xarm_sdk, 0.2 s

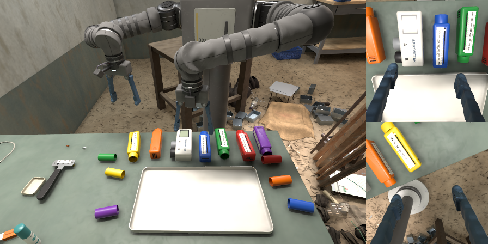R 465 -282 177, 0 0 -100, 7 -100 0, 95. L 535 39 150, -1 0 -100, -13 99 0, 108. Camera 1073 225 609, -74 -31 -60, -35 94 -6
right.set_servo_cartesian([465.1, -281.9, 176.8, 179.8, 0.1, 4.2])
right.set_gripper_position(651)
left.set_servo_cartesian([535.5, 39.3, 150.5, 180.0, -0.5, -172.6])
left.set_gripper_position(741)

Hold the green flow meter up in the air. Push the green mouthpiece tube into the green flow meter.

right.set_servo_cartesian([507.3, -280.5, 164.7, 177.4, -1.8, -14.3])
right.set_gripper_position(460)
left.set_servo_cartesian([503.6, 63.7, 140.8, 180.4, -3.8, -169.0])
left.set_gripper_position(549)
